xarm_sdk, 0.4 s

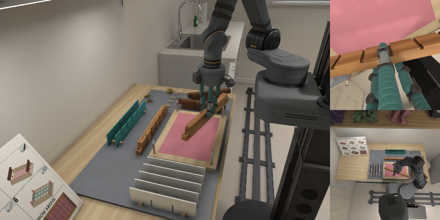R 324 67 154, 1 -1 -100, 20 -98 1, 33. Base. Camera 206 933 671, 29 -82 -50, -95 -31 -3
arm.set_servo_cartesian([323.9, 67.2, 153.7, 179.3, -0.5, 11.5])
arm.set_gripper_position(219)
base.move(0.0, 0.0, 0.0)

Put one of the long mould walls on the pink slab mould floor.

arm.set_servo_cartesian([271.6, 70.4, 144.6, 179.9, -0.1, 29.8])
arm.set_gripper_position(163)
